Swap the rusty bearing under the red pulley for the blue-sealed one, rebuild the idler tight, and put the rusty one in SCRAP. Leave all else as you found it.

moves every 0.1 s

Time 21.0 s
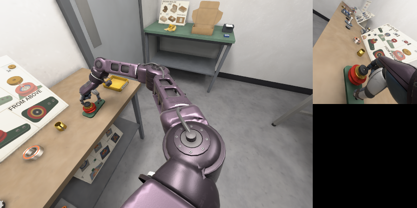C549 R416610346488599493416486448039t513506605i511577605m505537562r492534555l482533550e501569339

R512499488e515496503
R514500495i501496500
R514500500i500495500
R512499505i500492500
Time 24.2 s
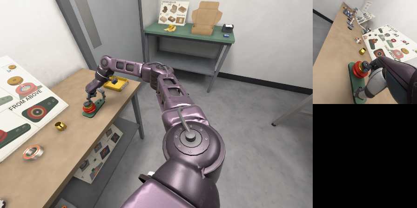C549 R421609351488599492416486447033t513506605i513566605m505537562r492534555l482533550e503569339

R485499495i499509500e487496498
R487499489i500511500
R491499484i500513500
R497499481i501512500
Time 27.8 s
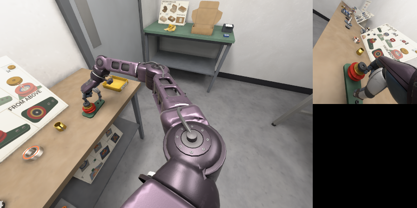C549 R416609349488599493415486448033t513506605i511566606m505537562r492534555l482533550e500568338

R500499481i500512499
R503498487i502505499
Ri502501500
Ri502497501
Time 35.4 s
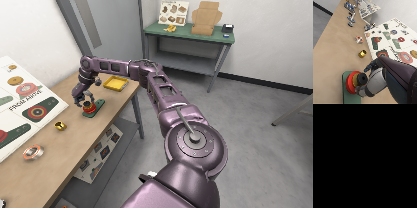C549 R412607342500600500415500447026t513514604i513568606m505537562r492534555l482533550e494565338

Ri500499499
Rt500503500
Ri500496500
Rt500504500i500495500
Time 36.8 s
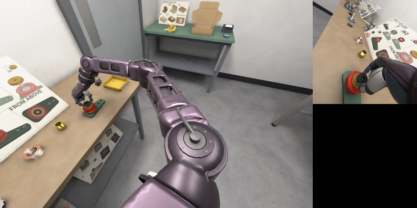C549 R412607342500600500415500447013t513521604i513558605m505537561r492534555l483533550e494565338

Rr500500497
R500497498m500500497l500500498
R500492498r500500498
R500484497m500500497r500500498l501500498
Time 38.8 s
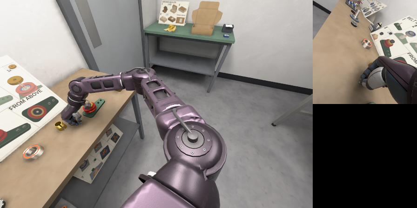C549 R404620321500600500415500447000t513533604i514546606m505536562r492534556l482533550e489570336

R501481497t500479500i499521499
R502467497t500467500i499533499
R501463498t500471500i499530500
R501470498
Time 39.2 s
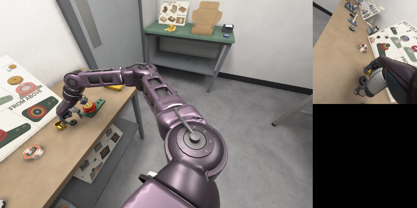C549 R405612321500600500415500447030t513510605i513569606m505536562r492534556l482533550e489565337

R500482498
R500492499
hold
hold
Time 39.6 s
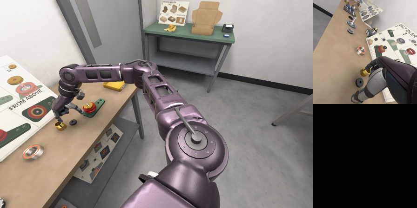C549 R405606321500600500415500447048t513498605i512581606m505536562r492534556l482533550e489564337

hold
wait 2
R502499503497505500500
R504498508494510500500
R506497513491515501500
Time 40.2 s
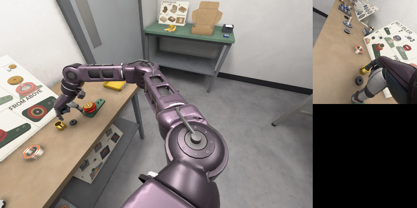C549 R406605323500600494411497454048t513498605i512581606m505536562r492534556l482533550e491564337

R506497515490517501500
R506497515489518501500
R506497515489518501500e516498505
R507497515489518501500e519500504
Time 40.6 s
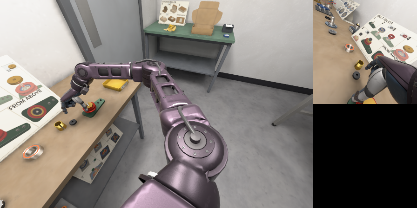C549 R408604329495598480403491478048t513498605i512581606m505536562r492534556l482533550e497564339

R507497515489518501500e517499504
R507497516488518501500e517501503
R507497516489518501500
R507497515489518501500
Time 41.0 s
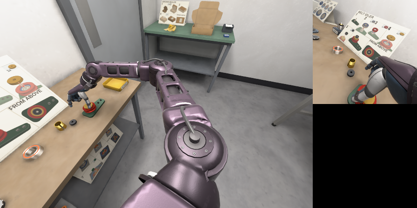C549 R410603335487594467401488505048t513498605i512581606m505536562r492534556l482533550e504564340

R507498515489518501500
R507499515489518501500
R507501514489518501500
R506506513489518501500
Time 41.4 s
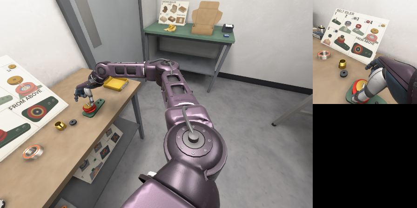C549 R412603341477587457405489530048t513498605i512581606m505536562r492534556l482533550e510565341

R505510510489518501500
R504514506489518501500
R502515502489518501500
R502516500489518501500
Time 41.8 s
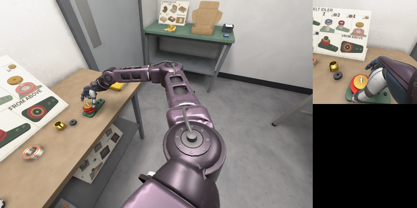C549 R413609344464580452416495554048t513498605i512581606m505536562r492534556l482533550e514566341

R501516499490516500500
R501516499493512500500
R501514499496507500500
R501510499
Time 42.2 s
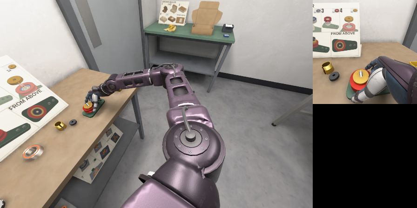C549 R413615344457575450425500566048t513498605i512581606m505536562r492534556l482533550e515568341

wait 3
Rt500504500i500497500
hold
R500499498
Rt500503500i500498500
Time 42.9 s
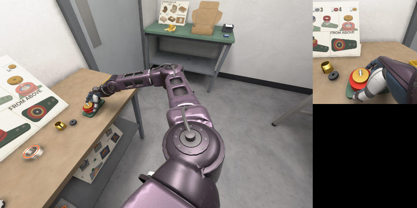C549 R413615344457576451425500566043t513501605i512578606m505536562r492534556l482533550e515568340

Rt500503500i500498500
Rt500503500
Rt500503500i500498500
Rt500503500i500498500
Rt500503500
Rt500498500i500498500
Rt500502500r500500499
Rt500510500i501491500m500500498r500500498l500500498
Rt500518499i501484500m500500497r500500497l501500498
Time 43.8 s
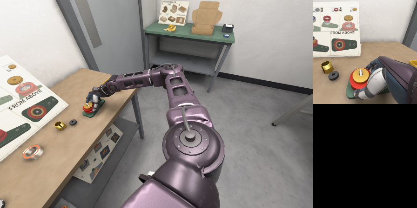C549 R413615344457576451425500566036t513506605i513574606m505536561r492534555l482533549e515568340

Ri501483499
R500492499t501518498i501482499m500500497r500500498l501500498
R500480499m500500497r500500498e503491501
R499469500r500500498l500500498e502485502
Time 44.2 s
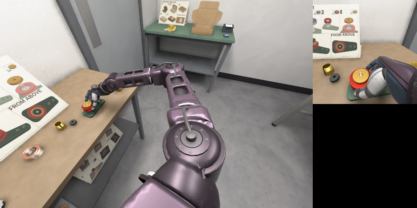C549 R413611344457576451425500566035t512507605i512573606m505537557r492534552l483533547e515567341

R497463501m500500497r500500498l500500498
R489468506
R476478516t502517498m500500498r500500498l500500498
R464492525m500500498r499500498
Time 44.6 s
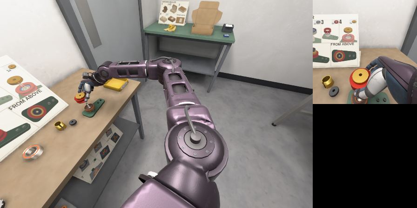C549 R407600348457576450425500566035t512507605i512573606m505537555r492533550l482533545e511563341

R458502531
R461517529
R471533521m500501499r500501499l500501499
R483543512
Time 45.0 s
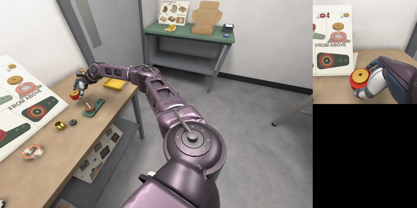C549 R394608359458575450424501565035t512507605i512573606m505537553r492534548l482533544e492569337

R493540504
R499531500
R501521499
R501511499r500501499l500501499
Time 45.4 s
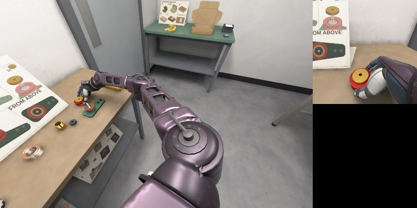C549 R393620359457575450424500565035t512507605i512573606m505538553r492534548l482534543e487577333

hold
R500500499500501500500
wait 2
Rt501513499i501487499r500501500
Rt500504500i500496500
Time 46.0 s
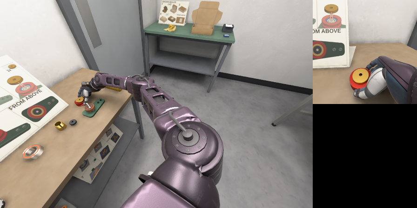C549 R393620360457575451425500566036t512506604i512573606m505538553r492536547l482535542e487577333

Rt500499500i500501500r500499500
R501496499t500497500i500503500r500499500
R500482498502501499500t500495500i500505500
R501465497504503497500t500492500i500507500m500499504r500500503l501498502e510472511
R507455492505505495500t500494500i500504500m500499506r500499503l500499504e518460515
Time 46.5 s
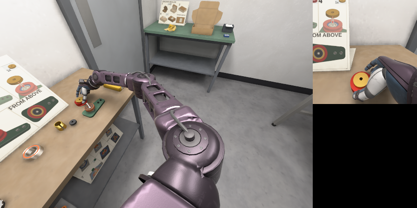C549 R393614359457577453426500567044t512501605i512579606m505537554r492535548l482534543e489573335

R517456485506506493500t500497500m500499507r500499506l500499503e528457515
R528469475506507493500m500500505l500500505e536466514
R537484468506507493500m500500503
R540498466506507493500m500500502r500500502
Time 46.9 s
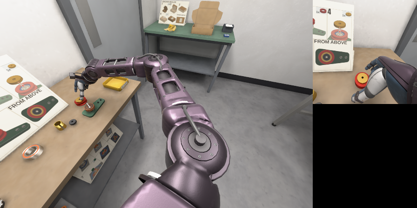C549 R402602352461585464433500574048t512498605i512580606m505536561r492534553l482533548e502558340

R536505468506506493500r500500502
R524519477506506493500l500500501
R511529487505505494500
R503530494503503495500
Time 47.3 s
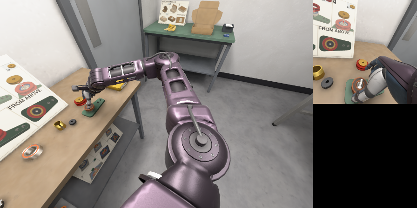C549 R412606344465590473439499579047t512498605i512580606m505536562r492534555l482533550e509559341

R501524497
R501513498
hold
R500500499
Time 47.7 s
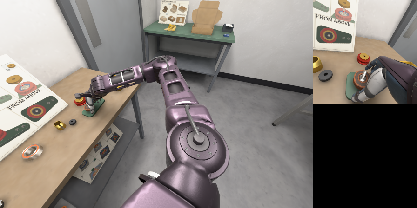C549 R413614343467591475440500580047t512498605i512580606m505536562r492534555l482533550e508561341

hold
hold
Rt500505500i500497500
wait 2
Rt500504500i500498500
Rt500504500i500498500
Ri500498500
Rt500503500i500498500
Rt500503500i500498500
Rt500503500
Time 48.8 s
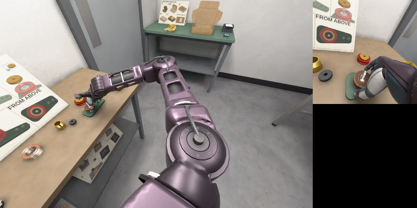C549 R413614343467591475440500580035t512508605i512574606m505536562r492534555l482533550e508561341

Rt500498500i500498500
Ri500498500
hold
Ri500498500
Ri500498500
Ri500498500
Ri500497500
hold
Ri500496500
hold
Ri500495500
Rt501504500i501496499
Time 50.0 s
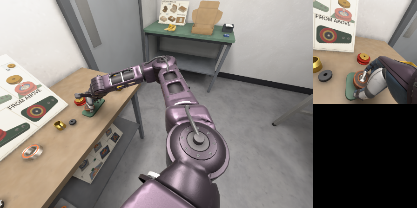C549 R413614343467591475440500580033t512506605i512567606m505536562r492534555l482533550e508561341

Rt501511500i501490499m500500498r500500498l500500498
Rt501517499i502484497m500500497
Rt501516498i502483497r500500497l501500498
Rt501518497i502480496m500500497l501501498
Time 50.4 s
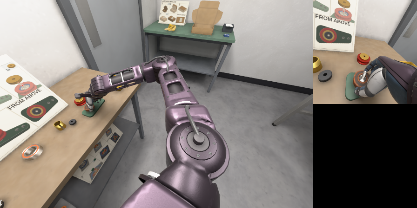C549 R413614343467591475440500580027t513511605i513566605m505536559r492534553l482533548e508561341

Rm500500497r500500498
R501492498i502479495r500500498l500500498
R501480499i502480496m500500497r500500498l500500498
R501469499r500500498e504484501
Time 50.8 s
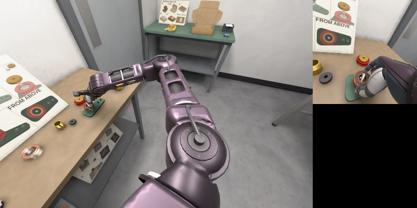C549 R413610343467591475440500580027t513511605i513565605m505536556r492533551l482534545e508560341

R501464499501500499500
R503466506m500501498r500501498l500500498
R507474519502500498500
R512483534502499497500
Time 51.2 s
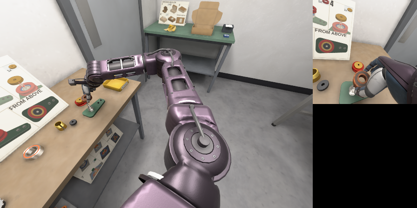C549 R415599348469592477440500580028t513511605i513565606m505537553r492534548l482534544e510555341

R516492544503499496500
R518497550503499496500m500501499r499501499l500501499
R519499553503499497500
R519499553503499497500
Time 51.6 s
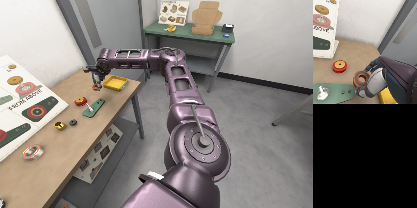C549 R422598368474594479439501579028t513511605i513565606m505538553r491535548l482535543e513555341

R520499553504499496500
R519501551504499496500e493500499
R518504551504499496500e487502499
R515515544504500497500e484507499
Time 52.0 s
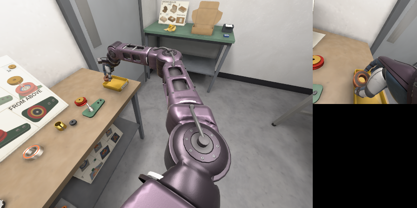C549 R428599386479596482438501578028t513511605i513565606m505538552r491535547l482535543e511555341

R512532532504500497500e483516499
R508542519504499496500e485519498
R504541507e489517498
R501532500502500498500
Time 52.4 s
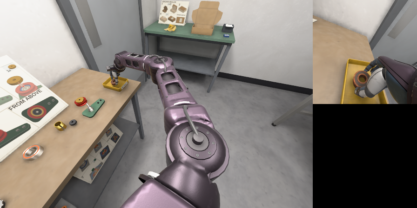C549 R432615396483598486437500577028t513511605i513565606m505538552r491535547l482535543e505562340

R500520498
R500511498
hold
Rt502518497r500501499
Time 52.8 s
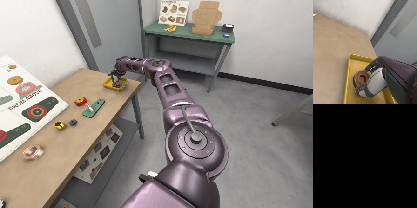C549 R432620396484598487437500578028t513511605i513565606m505538552r491535547l482535543e503564340

hold
hold
Rt501509499i500490498
Rt499500500i500499500r500499500
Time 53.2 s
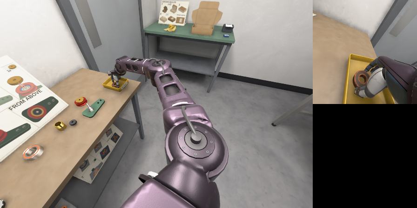C549 R432620396484598487437500578028t513510605i513565605m505538552r491536547l482535542e503564340

Rt499498500i500502500
R500496499t500496500i501504500
R500483499t500492500i500511500m500499502r500500501l500500501
R500466498t500492500m500499506r500499505l500499502
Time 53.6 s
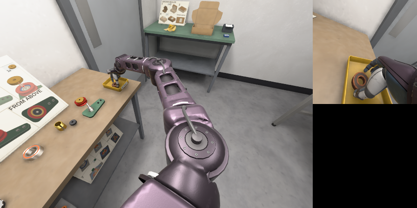C549 R432616396484598487437500578038t513504605i513573606m505538553r492535547l482535543e504563340

R502454493499500501500t500497500i500506500m500498506l501498505
R503451486498500503500i500501500m500499506l500499503
R506458473495501508500m500500504
R508469461491502512500m500500503r500500502l500500501
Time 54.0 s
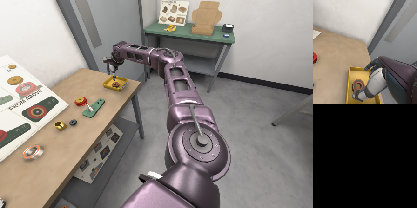C549 R433599389477596483438499578041t513503605i513576606m505536561r492534552l481534546e512556341

R509478452489502514500
R509483448488502515500m500500501l500500501
R509485447488502515500r500500502l500500501
R510487447488503515500l500500501
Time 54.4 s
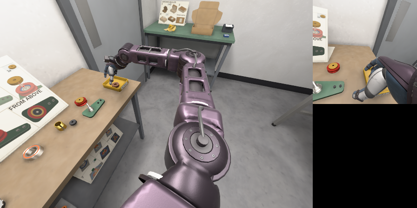C549 R436592370458586471441498581041t513503605i513576606m505536562r492534554l481533548e530556340

R509487447488503515500l501500501
R509487447488502515500r500500501l501500501
R508487448488502515500l500500501
R507489452489502514500l500500501
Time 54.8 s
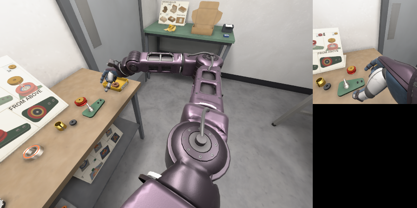C549 R439586350440570462445499583041t513503605i513576606m505536562r492534555l482533549e543557336

R505491462491501511500
R504494473493500507500
R502497485496500504500
hold
